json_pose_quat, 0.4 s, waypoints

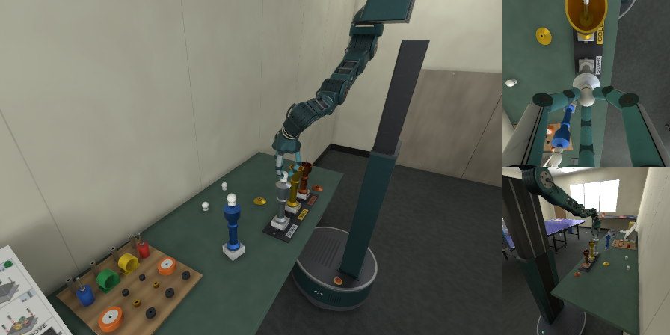R 163 539 267, 0 0 -100, -88 48 0, 24, tips 0 -19 153, 18 10 153, -18 10 153. Base. Camera -158 1252 697, 48 -74 -47, -83 -55 1
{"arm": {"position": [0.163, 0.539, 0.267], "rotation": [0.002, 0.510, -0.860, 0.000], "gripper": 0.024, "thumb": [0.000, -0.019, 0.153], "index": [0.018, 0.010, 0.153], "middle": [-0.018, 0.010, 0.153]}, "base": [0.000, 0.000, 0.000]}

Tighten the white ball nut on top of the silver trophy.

{"arm": {"position": [0.162, 0.539, 0.275], "rotation": [-0.001, 0.741, -0.671, 0.000], "thumb": [0.000, -0.023, 0.152], "index": [0.017, 0.009, 0.152], "middle": [-0.017, 0.009, 0.153]}}
